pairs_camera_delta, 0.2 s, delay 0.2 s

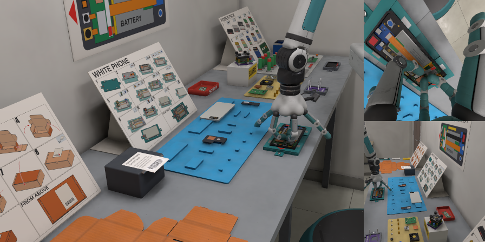R 328 54 1232, 5 93 37, -52 34 -78, 14, tips 0 -15 133, 113 -37 129, 9 12 132, -9 12 132, -112 -36 129. Base. Camera 576, -6 -92 -39

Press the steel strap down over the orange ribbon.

position x=+7 y=+3 z=-5 rotation rx=+0.5 ry=-2.3 rz=-1.5 grip=-1 thumb thumb_x=+0 thumb_y=+0 thumb_z=+0 index index_x=+0 index_y=+0 index_z=+0 middle middle_x=+0 middle_y=+0 middle_z=+0 ring ring_x=+0 ring_y=+0 ring_z=+0 little little_x=+0 little_y=+0 little_z=+0 | base forward=+0 left=+0 turn_left=+0.0
